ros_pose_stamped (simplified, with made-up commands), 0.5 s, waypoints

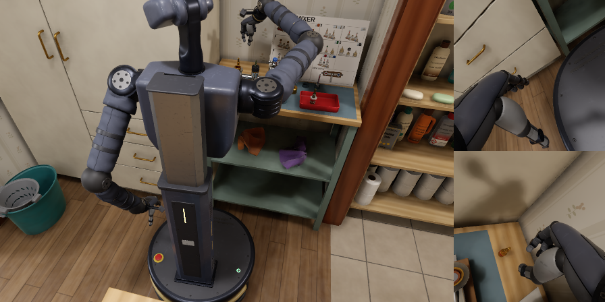R 682 -105 1037, -1 0 -100, 78 63 0, 14, tips 15 27 124, 15 67 125, 6 44 74, -10 40 66, -21 39 59. L 68 242 409, 0 0 -100, -100 0 0, 96, tips 15 12 123, 21 -106 124, 4 -106 125, -13 -107 122, -28 -104 102. Base. Camera -770 -228 1673, 72 10 -68, 16 -99 1
right_pose: {position: {x: 0.6818, y: -0.1051, z: 1.0369}, orientation: {x: -0.430, y: -0.903, z: 0.000, w: 0.005}}
right_gripper: {position: 0.0136}
right_thumb: {thumb_x: 0.0151, thumb_y: 0.0267, thumb_z: 0.1244}
right_index: {index_x: 0.0151, index_y: 0.0672, index_z: 0.1251}
right_middle: {middle_x: 0.0061, middle_y: 0.0435, middle_z: 0.0743}
right_ring: {ring_x: -0.0099, ring_y: 0.0402, ring_z: 0.0660}
right_little: {little_x: -0.0212, little_y: 0.0386, little_z: 0.0591}
left_pose: {position: {x: 0.0685, y: 0.2419, z: 0.4085}, orientation: {x: 0.707, y: -0.707, z: 0.000, w: 0.000}}
left_gripper: {position: 0.0960}
left_thumb: {thumb_x: 0.0150, thumb_y: 0.0120, thumb_z: 0.1231}
left_index: {index_x: 0.0211, index_y: -0.1057, index_z: 0.1242}
left_middle: {middle_x: 0.0040, middle_y: -0.1062, middle_z: 0.1253}
left_ring: {ring_x: -0.0125, ring_y: -0.1069, ring_z: 0.1215}
left_little: {little_x: -0.0281, little_y: -0.1044, little_z: 0.1022}
base: {forward: 0.0000, left: 0.0000, turn_left: 0.000}

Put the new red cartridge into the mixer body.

right_pose: {position: {x: 0.7088, y: -0.0648, z: 0.9689}, orientation: {x: -0.473, y: -0.881, z: -0.001, w: -0.001}}
right_gripper: {position: 0.0131}
right_thumb: {thumb_x: 0.0155, thumb_y: 0.0273, thumb_z: 0.1244}
right_index: {index_x: 0.0149, index_y: 0.0668, index_z: 0.1250}
right_middle: {middle_x: 0.0058, middle_y: 0.0436, middle_z: 0.0743}
right_ring: {ring_x: -0.0102, ring_y: 0.0402, ring_z: 0.0656}
right_little: {little_x: -0.0210, little_y: 0.0385, little_z: 0.0582}
left_pose: {position: {x: 0.0683, y: 0.2420, z: 0.4085}, orientation: {x: 0.707, y: -0.707, z: 0.000, w: 0.000}}
